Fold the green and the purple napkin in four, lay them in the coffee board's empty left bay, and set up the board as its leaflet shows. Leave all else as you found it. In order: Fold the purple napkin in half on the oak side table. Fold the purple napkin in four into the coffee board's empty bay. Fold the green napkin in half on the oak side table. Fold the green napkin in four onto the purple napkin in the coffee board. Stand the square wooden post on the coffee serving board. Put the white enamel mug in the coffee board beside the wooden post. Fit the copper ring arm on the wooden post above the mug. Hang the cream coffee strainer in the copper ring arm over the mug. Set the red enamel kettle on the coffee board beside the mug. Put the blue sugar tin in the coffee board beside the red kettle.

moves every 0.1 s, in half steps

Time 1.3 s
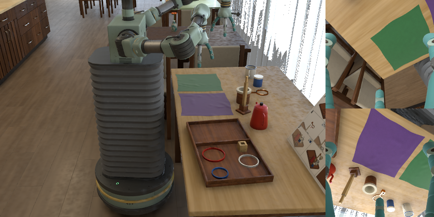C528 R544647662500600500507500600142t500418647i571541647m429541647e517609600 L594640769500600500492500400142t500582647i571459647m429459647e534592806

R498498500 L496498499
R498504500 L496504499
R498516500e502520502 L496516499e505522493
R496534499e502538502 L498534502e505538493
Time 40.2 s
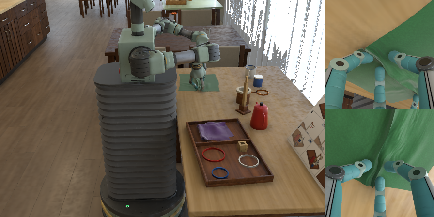C528 R554715726518596523597486482024t500477647i514508647m482511647e555634647 L554715779486597482598510481025t500524646i517490647m485491647e497638807

R497506492t500505500i495497500m505497500 L497504504t500495500i496503500m505503500
Rt500505500i495497500m505497500 L497504504t500495500i496503500m505503500
Ri495497500m504497500 L497504504t500496500i496503500m505503499
R499504494t500504501i495497500m504497500 L498504502t500496500i496503500m505503499
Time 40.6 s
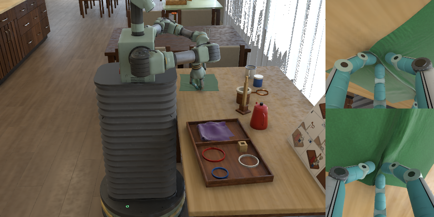C528 R554715726518596523597486482012t500483646i509505647m488508647e556634647 L555716779486597482598510481013t500518646i512492647m491495647e497638807

Rt500504501i495497500m504497500 Lt500496501i496503500m505503500
Rt500504501i494497500m504497500 Lt500496500i496503500
Rt500504500i494497499m505497500 Lt500496501i496503500m504502500
Rt500505500i494497499m505497500 Lt500496500i496503500m505503500
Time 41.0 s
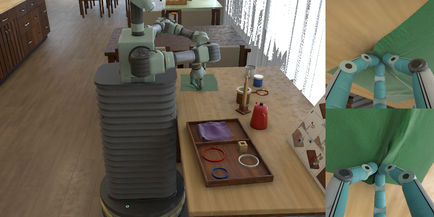C528 R554715725518596523597486482003t500487647i505503648m492505647e556634647 L555716780486597482598510481004t500514646i508495647m494497647e497638807

Rt500505500m505496500 Lt500496501i496503500m505503500
R501502496t500506500m506496499 L496500499t500495500i495503500m505503499
R501490494t500501499i497497498m507495499e503502494 L496488501t500494500i494504499
R501474492t500506497i491494495m507495496 L496472503t500498499i493504499e500486502
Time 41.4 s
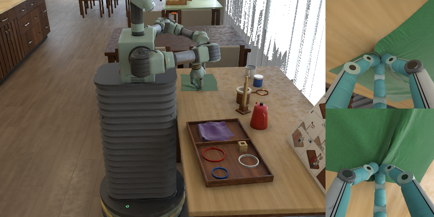C528 R554715725518596523597486482001t500488648i506503649m493504649e556634647 L554715780485597482598511481001t500512648i507496649m495497649e497638807

R499460490t500511494i485491490m514491491 L497458506t500492496i491506494m511507493
R497454490t500513494i482491489m516491489 L497452504t500488494i485509490m517510490
R495466491t500510496i487493492m511494493 L496466501t500490495i489506492m513507492
Rt500509496m511493493 L496480501t500491496
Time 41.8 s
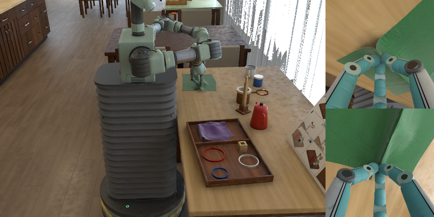C528 R554709724518596523597486482000t500489648i505503649m494504649e556630645 L554709781485597482598511481000t500512648i506496648m495498649e496635807

Lt500490495i488507492m514507491
Rt500510495i486492491m512492492 Lt500489495i486508491m515508490
Rt500511495i485491490m514492491 Lt500488494i484509490m517509489
Rt500512494i483490489m515491490 Lt500486493i483510488m519510487
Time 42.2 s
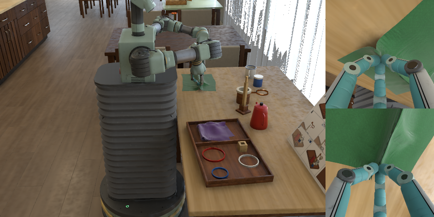C528 R554708724518596523597486482000t500489648i505503649m494504649e556629645 L554708781485597482598511481000t500511647i506496648m495498649e496635808

R499490496t500514493i480489487m518489488 L498490498502500498500t500484492i480512486m521512485
R497454494495496509500t500516492i479488485m519488486 L495456493510498497500m522512485
R495414491487494520500i478488484m520488485 L490416487521494495500
R492384485484490530500 L485386478527492492500
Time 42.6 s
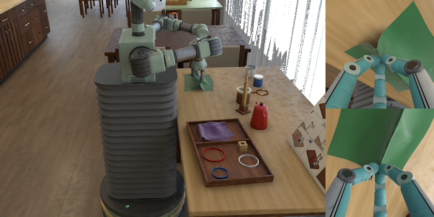C528 R554700723511598518598491485000t500489648i505503649m494504649e556625645 L554700780487599489598511484000t500511647i506496648m495498649e495634808

R483380476484490532500 L478380467529492494500
R470396450488492529500 L467396443524494499500
R458418422493494525500 L459416418517498506500
R447440398495498520500 L450438394511500512500
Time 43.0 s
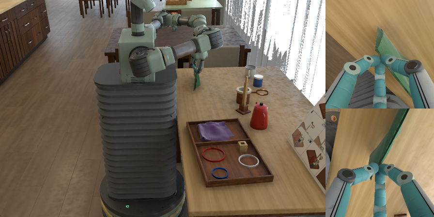C528 R548683714494599512599507490000t500489647i505503649m494504649e556614639 L548683770488599501598512488000t500511647i506496648m495498649e496628807

R443454385498500518500 L447450384506502513500
R439462381498502516500e517492391 L442460379502502514500
R443470383500502516500 L445468384500502516500e571478465
R465496398501500522500t500514493i481489487m518489488 L467496399501500522500
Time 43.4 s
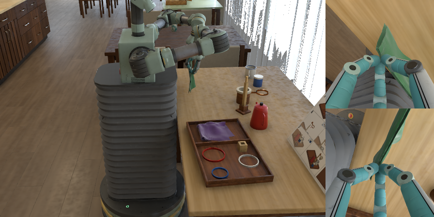C528 R539677694485598512598517489000t500489648i505503649m494504649e559611620 L539677750480598503597521487000t500511647i506496648m495498649e506625803

R495528417501500526500t500510495i486492491m513492492 L497526419500500528500
R531560448500500528500t500509496i486492492m512492493 L531556448500500530500
R556574473499500526500t500511495i485491490m514491491 L556574473501500526500
R570578489499500520500t500512494i483490489m515490490 L570578489501500520500
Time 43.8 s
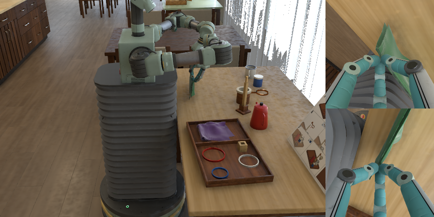C528 R544686685469594512594532489000t500489648i505503649m494504649e562621609 L545686741464593503592536487000t500511647i506496648m495498649e521627795

R575576494500500514500t500514493i481489487m517490488 L575576496502500514500
R577572494501500510500t500515492i480488486m519489487 L577572494501500510500
R580570493501500508500t500516491i478488484m520488485 L579570495501500508500
R582570493501500508500 L581570495501500508500
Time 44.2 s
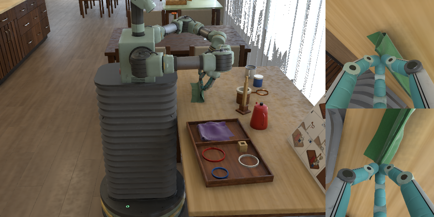C528 R558699685462592512591540489000t500489648i505503649m494504648e563631610 L559699741457590504589543487000t500511647i506496648m495498649e532632787

R584570493501500508500 L581570497501500508500
R584570493501500508500 L581570497501500508500
R577566494501500506500 L575566496501500508500
R553546493499500504500 L553546497
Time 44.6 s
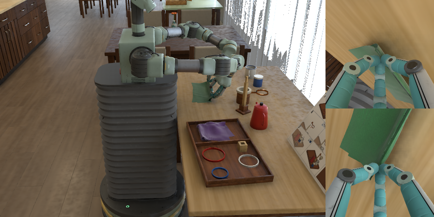C528 R572712684456589513589545489000t500489647i505503649m494504648e562639616 L573711740451587503586549487000t500511647i506496648m495498649e542638775

hold
L506506501
hold
hold
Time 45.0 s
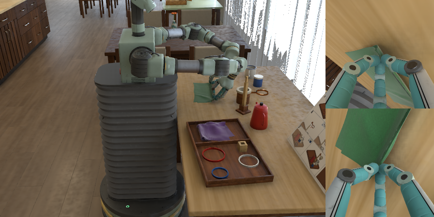C528 R573713684456589512588546489000t500489647i505503649m494504648e562642619 L575713740451587503586549487000t500511647i506496648m495498649e545639772

R500498498 L498498500
R502498498m520488486
R506498499497498490500t500508495i487492490m512492491 L504500499501500490500t500492495i488508491m513507490
R514498498495496479500t500489498i508505497m492504497 L510500499499500478500t500510499i508496498m492495498
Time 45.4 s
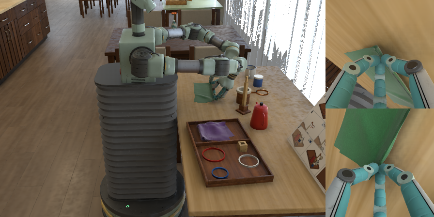C528 R574713684458590512589543489000t500489647i505502648m494504648e562641619 L576713740454589504588546487000t500511647i506496648m495498649e544639772

R520498499492496469500t500475499i530517500m476513499 L516502500499500466500t500525499i524487499m470482500
R524498499491496462500i526515499m471517499 L520500499497500459500t500525500i529483499m474484499
R524500501489498460500t500479501i525515500 L523502497496500457500t500521500m476485499
R524502499489498460500t500490500i511507498 L525502495496500455500t500511500i512493499m489493498
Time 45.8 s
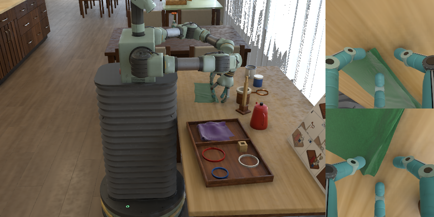C528 R579714684478597506597522489057t500463647i531518647m468519646e562637619 L580714740476597502596524487057t500536646i532481647m469482647e539640779

R526502499489498460500t500495500m495503500 L525504495496500455500t500507500m494497499
R524500499489498462500 L523502495496500457500t500505500
R518476500492500471500 L517478496496500469500t500501500
R508446501498500484500 L506446497498500482500t500499500
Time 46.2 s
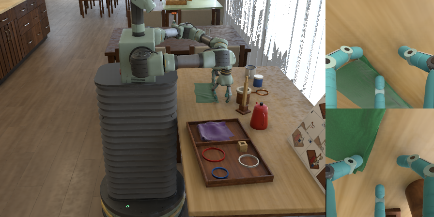C528 R584713684499600500599501489064t500460647i534520646m465520646e562632621 L585713740499600500599501486065t500542647i534480646m466480646e533642785

R502430518523508491500 L485420488498504488500t500498500
R501434538553516495500 L459414476496512487500
R501452569575524500500 L427432460494518485500
R504466591580526505500 L406454449494520483500
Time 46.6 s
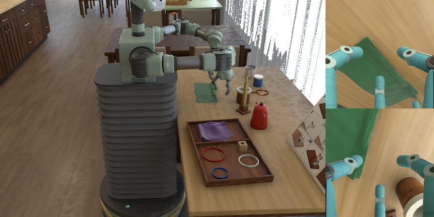C528 R584703693502595530598504480064t500460647i534520646m465520647e563631611 L577700735507600498598492480064t500540647i534480646m465480646e529636790

R507480600554524519500 L395476443494518485500
R510490594520518535500 L396486446494516485500
R505494579492512543500 L408492451495514489500
R499496554483506540500 L426494462497512492500
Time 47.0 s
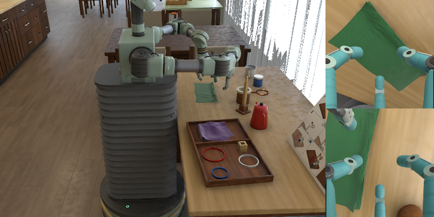C528 R586701710488590541592526471064t500460647i534520646m465520647e562640619 L561698726516599494594483471064t500540647i534480646m465480646e523637794

R494496529480502532500 L444494468499510494500
R494496513478500527500 L453494472499508494500
R494498511476498525500 L457494472499506494500
R492498513477498523500 L459494472499506494500
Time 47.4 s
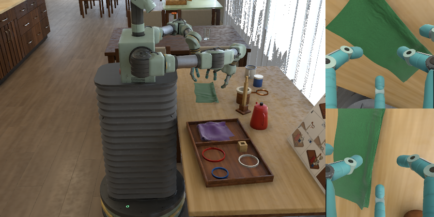C528 R585701713472592529586537466064t500460647i534520646m465520647e559638637 L553697721520598492592479466064t500540647i534480646m465480646e524637794

R474496515479500521500 L477504465499508494500
R454494510481500520500 L500514456499508494500
R437496502486500514500 L523524451499506494500
R434498497 L537524452
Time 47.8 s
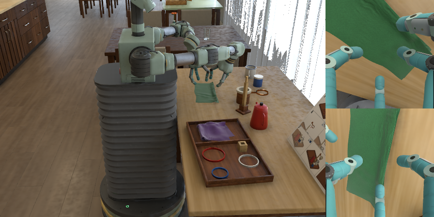C528 R577701715462590519582543462064t500460647i534520646m465520647e554638650 L554700715523597491590475463064t500540647i534480646m465480646e529640789

R448498495 L531518468
hold
R486496498
hold
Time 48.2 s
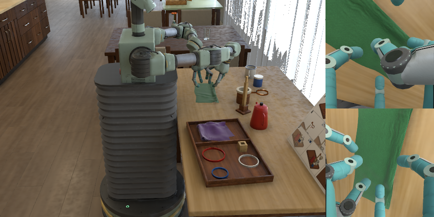C528 R572701714462590518582543462064t500460647i534520646m465520647e556637645 L557702712523597491589475463064t500540647i534480646m465480646e532641786

hold
R490518497501500504500 L498518498498498498500
R484538498503502506500 L498538498499498496500
R478556499503502508500 L498554500497496494500
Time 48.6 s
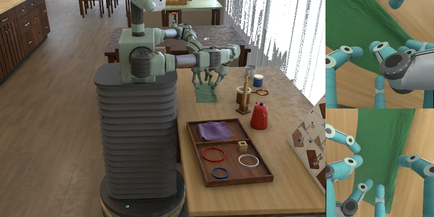C528 R571705715459589519581545462064t500460647i534520646m465520647e556640645 L557706712525596490589474464064t500540647i534480646m465480646e532644786

R478556501503502506500 L498554502497496494500
R484546500 L496544501
R490532499502500502500 L496532499
R496516497 L498516498500500498500
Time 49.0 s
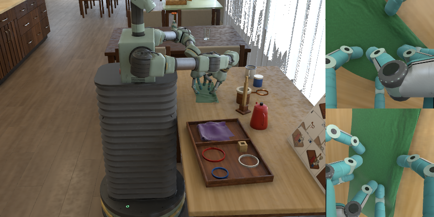C528 R569713715457588520579548462064t500460647i534520646m465520647e556646645 L557714712527596489589471466064t500540647i534480646m465480646e530650787

R497506496 L498506498
hold
hold
Ri500501501
R496500497500502500500t500504500i497499501m503498500 Lt500496500i497502501m503501501
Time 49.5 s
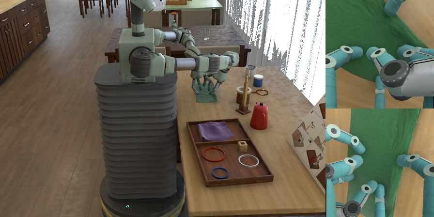C528 R569714715457588520579548462064t500460647i534519646m465520646e555647645 L557714712527596489589471465063t500540647i534481646m466481646e530650787

R498502498500506500500t500505500i496498500m504498500 L496500497500506500500t500495500i496502500m504502500
R501504496500512500500t500505500i496498500 L494502499500512500500t500495500
R501504496500514500500t500505500i495499500m504498500 L492504499500516500500t500495500i495502500m504502500
R501502496500516500500t500505500i496499500m504499500 L494502499500514500500t500495500i496502500m504501500
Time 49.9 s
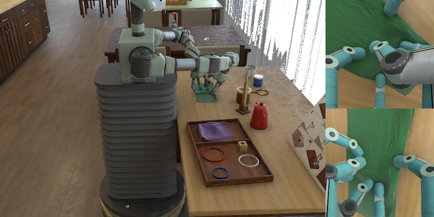C528 R569714715458588523577548457052t500466647i530515646m469516646e556647643 L556715712526596487587471460053t500534647i530483646m470484646e529650788

R501502496500514500500t500505500i496499500m504499500 L494502499500514500500t500495500m504501501e495492505
R501502496500516500500t500505500i496499501m504499501 L494502499500516500500t500495500i496501501m504501501
R501502494500518500500t500505500i496500501m504499501 L494502499500518500500t500495500i496501501m504501501
R501502494500520500500t500505500i496500501m504499501 L494502499500520500500t500495500i496501500m504501500
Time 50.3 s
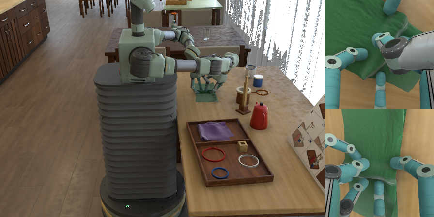C528 R570715715461588527572547450041t500473647i525513646m474514646e557648640 L555715712525596485582471452042t500528647i527486647m474487646e528649789

R501502496500522500500t500505500i495499500m504499500 L494502499500522500500t500495500i495502500m505501500
R501504496500524500500t500505500i495499500m505499500 L494502499500524500500t500495500i495502500m505501500
R501502496500528500500t500505500i495499500m505499500 L494502499500526500500t500495500
R501502494500528500500t500505500i496499500 L494502499500528500500t500495500i496501500m504501500
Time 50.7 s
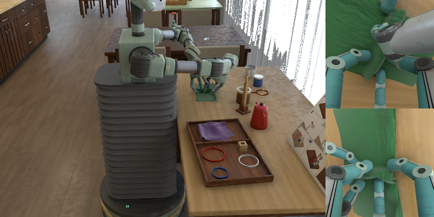C528 R571715714465588532564547439029t500479647i520510646m479511646e559649635 L555715712523596482575471440031t500522647i522488646m479490646e526648790

R501502494500520500500t500505500i496500501m504500501 L494502501500520500500t500495500i496501500m504501500
R501502494t500505500i496500501m504500501 Lt500495500
R501502496t500505500i496500501m504500501 L496502501t500495500i497501501m503500501
R501502496t500505500i495499500m504499500 L496502501t500495500i497501501m503500501
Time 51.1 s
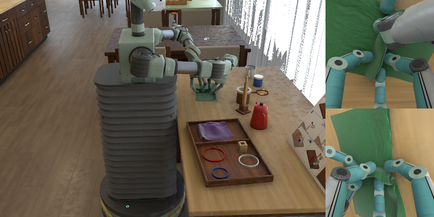C528 R571715714467588534560547436019t500485647i516507646m483508646e559649632 L554715713521596480570471435021t500516647i519491646m483492646e525647791

R501504496t500505500i495499500m505499500 L494502501t500495500i497501501m503500501
R501504494t500505500i495499500 L494502501t500495500i496501501m504501501
Rt500505500i496499501m504500501 Lt500495500i495501500m504501500
Rt500505500i496499501m504500501 L494502501t500495500i495501500m504501500
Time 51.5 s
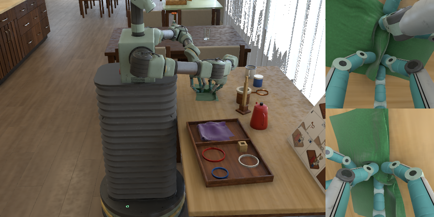C528 R572716714467588534560548436009t500490647i511504646m487505646e559650631 L554716713521596480570471435011t500510647i515494646m487494646e525647792

R499502496t500506500i496499501m504500501 Lt500495500i495501500m504501500
Rt500506499i495499500m505499500 Lt500495500i495500501m504501501
Rt500507499i494499500m506499500 Lt500495500i495500501m504501501
Rt500508499i494498500m504500500 Lt500494499i494501500m504501500
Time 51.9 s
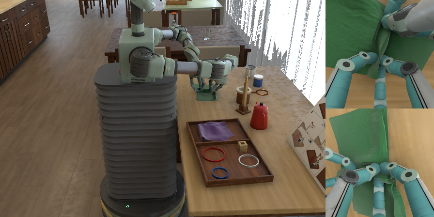C528 R572715713467588534560548436003t500492649i508503648m488504647e559650631 L553715714522596480570471435004t500507648i513495647m491496647e524647792

Rt500503498i493498499m502502499 Lt500493499i498499500m505502500
R498500498t500505498m504500499 L496500497t500497498m506502499
R498486498t500511494i490496494m511496495 L496488497t500497498
R500470498t500516492i484493490m517493492 L494472497i498499499m507503499
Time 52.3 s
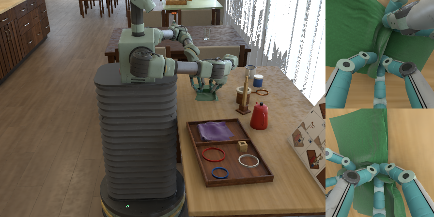C528 R572715713467588534560547436001t500494648i506503648m489505647e559649631 L553715714521596480571471435003t500506648i513494648m493496648e524647792

R502456498t500519490i480490486m521490488 L494458497
R503454496 L494454497t500494497i493502497m506504496
R501466496 L494468497t500488494i487506493m513508491
R499482496 Lt500484491i481510489m518511486
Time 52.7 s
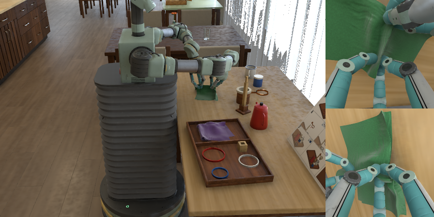C528 R572708713467588534560547436000t500494648i506503648m489506647e560645631 L553708713522596480570471435001t500505648i512494647m494497648e524644792

L496494497t500483490i481510488m519511486
Li481510489
Lt500484491
hold
R501490496 L496490497
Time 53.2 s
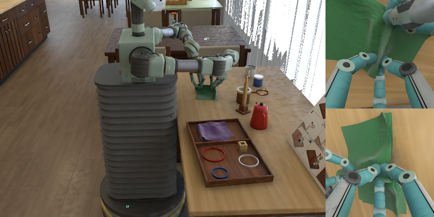C528 R572708713467588534560548436000t500494648i505503648m489506647e560645630 L553708713521596480571471435000t500505648i512494647m495497648e524643792

R499456496500502498500 L498456498500502500500
R497414490500506498500 L499416496498506498500
R495384477495514495500 L500384488497514496500
R491374460491524493500 L497376479495524495500
